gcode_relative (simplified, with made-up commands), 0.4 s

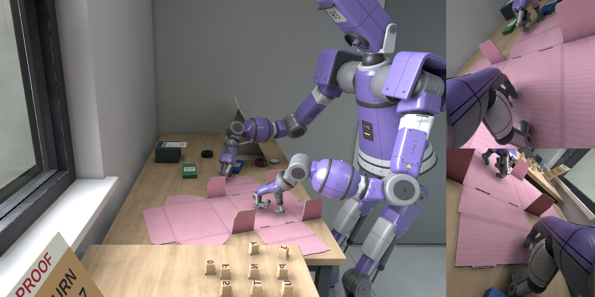R 483 -282 -1, 13 5 -99, 53 84 11, 29, tips 16 16 107, 16 77 108, 6 44 74, -10 40 66. L 445 28 -1, 0 0 -100, -59 81 0, 29, tips 16 -17 107, 16 -77 107, 6 -44 74, -10 -40 66. Base. Camera 945 968 569, -32 -90 -31, -95 33 2

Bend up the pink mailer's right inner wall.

T1 G91 G1 X1.1 Y16.6 Z1.7 A-0.7 B0.0 C-0.1 S29.5
T1 M100 (thumb) 1.2 0.0 -0.1
T2 G91 G1 X0.0 Y0.0 Z0.0 A0.0 B0.0 C0.0 S29.9
T2 M100 (thumb) 0.3 0.1 1.2
